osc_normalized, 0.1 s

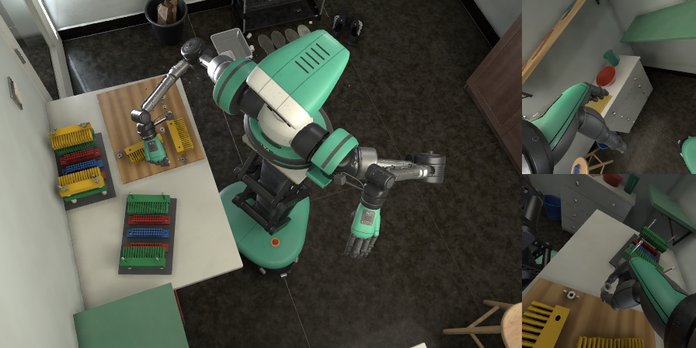R 291 -338 89, -18 11 -98, 56 83 -1, 4, tips 16 34 124, 16 62 125, 7 44 67, -10 40 59, -21 40 53. L 197 401 482, 1 0 -100, -87 -50 -1, 96, tips 15 12 123, 21 -106 124, 4 -106 125, -13 -107 122, -28 -104 102. Base. Camera 727 388 1766, -35 -22 -91, -65 75 7

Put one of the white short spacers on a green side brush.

[0.093, 0.089, 0.072, 0.005, -0.003, 0.040, 1.00, 0.000, 0.000, 0.000, 0.000, 0.000, 0.000, 0.000, 0.000, 0.000, 0.000, 0.000, 0.000, -0.001, 0.004, -0.007, 0.000, 0.000, 0.000, 0.000, 0.000, 0.000, -1.00, 0.000, 0.000, 0.000, 0.000, 0.000, 0.000, 0.000, 0.000, 0.000, 0.000, 0.000, 0.000, 0.000, 0.000, 0.000, 0.000, 0.000, 0.000]
